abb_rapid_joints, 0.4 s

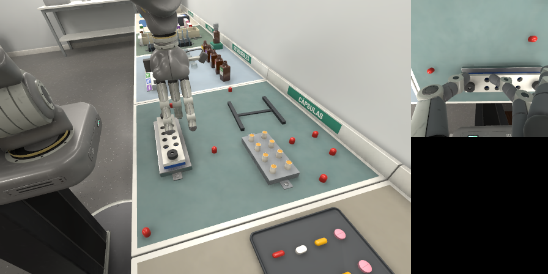R joints 76 26 97 133 -49 64 119, 408 59 85, 0 0 -100, -10 -100 0, 39, tips 0 -32 175, 30 120 161, 0 30 178, -30 121 160. Torso joints 666. Base. Camera 361 -472 407, 18 74 -65, 96 -28 -6
MoveAbsJ [76.0,25.8,96.6,133.0,-49.3,64.1,119.2], vmax, fine, tool0;
g_MoveTo 38.5;
Set_thumb [0.0,-31.7,175.4];
Set_index [30.3,120.1,161.0];
Set_middle [0.0,30.1,177.7];
Set_ring [-30.3,121.5,159.9];
Set_torso [665.6];
Set_base [0.0,0.0,0.0];

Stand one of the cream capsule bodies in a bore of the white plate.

MoveAbsJ [69.5,34.2,88.3,125.5,-60.3,71.3,84.9], vmax, fine, tool0;
g_MoveTo 39.1;
Set_thumb [0.0,-32.0,175.0];
Set_index [30.3,124.1,157.0];
Set_middle [0.0,30.5,177.5];
Set_ring [-30.3,124.4,157.5];
